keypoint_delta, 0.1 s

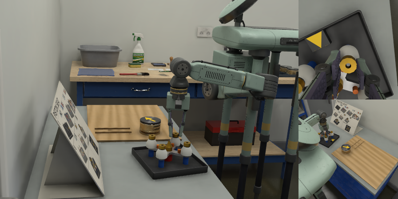R 125 462 1310, 0 100 0, 100 0 -7, 24. Base. Camera 1415, 1 25 97, 100 -5 0

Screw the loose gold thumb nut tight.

R500500500511500517489500483 B500500500
